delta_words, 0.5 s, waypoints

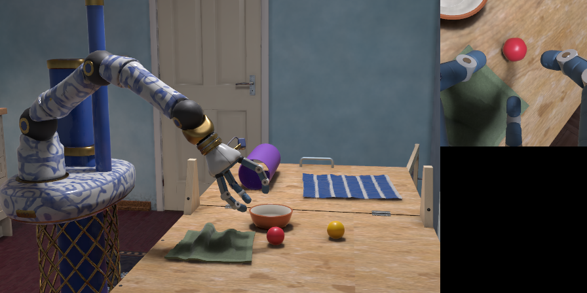R 68 374 1326, 59 79 -13, 20 -31 -93, 63, tips 0 -40 146, 34 20 147, -34 20 147. Camera 484, 0 18 98, 100 2 0

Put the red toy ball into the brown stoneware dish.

R right 16 down 10 near 12 tipright 1 open 1i500500500m500500500
